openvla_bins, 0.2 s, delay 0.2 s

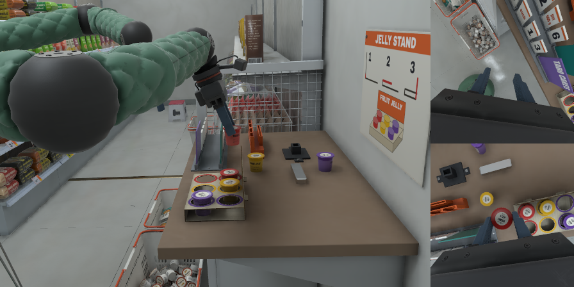R 37 -39 947, 40 88 26, -5 30 -95, 43. L -183 -114 1174, 19 90 40, 67 18 -72, 50. Base. Camera 375, -5 -95 -29

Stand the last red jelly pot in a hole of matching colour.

109 145 113 128 128 128 96 128 128 128 128 128 128 117 128 128 128
